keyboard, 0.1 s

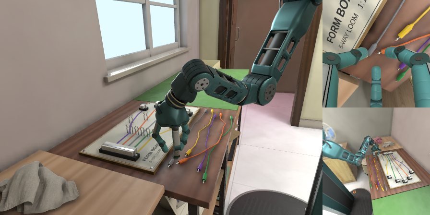R 15 349 527, 0 100 0, 93 0 -37, 35, tips 0 -26 152, 22 13 153, -22 13 153. Base. Camera 400, -2 37 93, 100 7 0

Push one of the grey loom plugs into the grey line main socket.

> f9 x7 thumb 0 4 0 index -5 -3 0 middle 5 -3 0
